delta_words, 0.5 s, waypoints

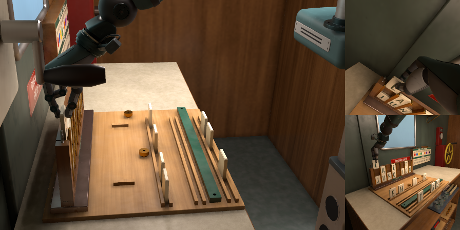R -213 370 776, -1 99 -15, -99 -2 -11, 0, tips 15 36 124, 16 54 126, 7 45 63. Base. Camera 597, 1 43 90, 100 -3 0

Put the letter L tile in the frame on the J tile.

R right 1 down 26 tipaway 0t500502499i500498499m500500500 B500500500
